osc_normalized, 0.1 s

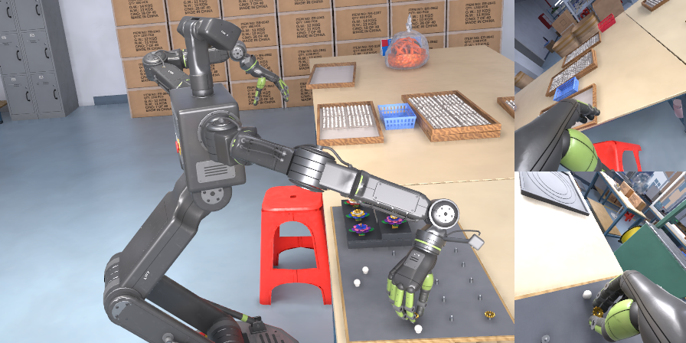R 350 -674 33, -1 -1 -100, -89 -45 1, 12, tips 16 33 125, 21 60 126, 3 60 125, -12 54 122, -28 56 109. L 314 455 254, 0 0 -100, -100 0 0, 96, tips 15 12 123, 21 -106 124, 4 -106 125, -13 -107 122, -28 -104 102. Base. Camera -153 -1725 815, 17 92 -35, 97 -21 -9

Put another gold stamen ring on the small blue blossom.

[0.001, 0.009, 0.038, 0.000, 0.000, 0.000, 1.00, 0.000, 0.000, 0.000, 0.000, 0.000, 0.000, 0.000, 0.000, 0.000, 0.000, 0.000, 0.000, 0.000, 0.000, 0.000, 0.000, 0.000, 0.000, 0.000, 0.000, 0.000, -1.00, 0.000, 0.000, 0.000, 0.000, 0.000, 0.000, 0.000, 0.000, 0.000, 0.000, 0.000, 0.000, 0.000, 0.000, 0.000, 0.000, 0.000, 0.000]
